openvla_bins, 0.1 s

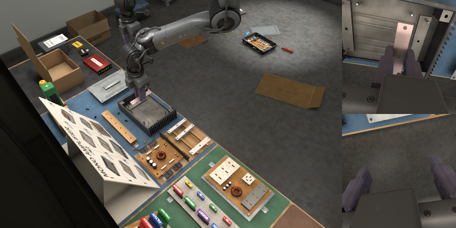R -171 -316 1225, 6 66 75, -66 -53 52, 94. L -129 -76 1126, 7 66 75, -66 -53 53, 19. Base. Camera 868, -7 -66 -75

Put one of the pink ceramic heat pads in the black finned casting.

128 128 128 128 128 128 255 126 130 133 128 128 128 40 128 128 128
